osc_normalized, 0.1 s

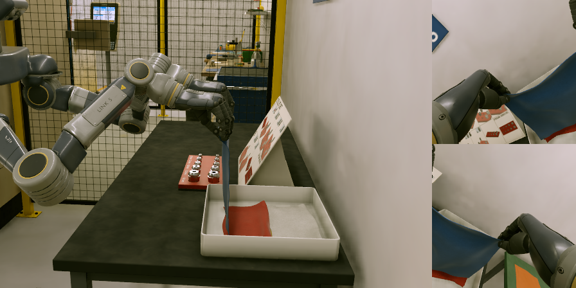R 674 -190 289, 47 -1 -88, 88 -1 47, 0, tips 14 40 125, 21 51 126, 4 50 125, -12 47 121, -27 49 110. L 677 17 282, 47 -1 -88, -88 3 -47, 0, tips 16 -42 125, 23 -53 127, 5 -50 126, -13 -47 122, -28 -49 109. Base. Camera 681 -1220 554, -2 96 -27, 100 3 2

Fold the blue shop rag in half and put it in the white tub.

[0.000, 0.000, 0.000, 0.000, 0.000, 0.000, 1.00, 0.000, 0.000, 0.000, 0.000, 0.000, 0.000, 0.000, 0.000, 0.000, 0.000, 0.000, 0.000, 0.000, 0.000, 0.000, 0.000, 0.000, 0.000, 0.000, 0.000, 0.000, 1.00, 0.000, 0.000, 0.000, 0.000, 0.000, 0.000, 0.000, 0.000, 0.000, 0.000, 0.000, 0.000, 0.000, 0.000, 0.000, 0.000, 0.000, 0.000]
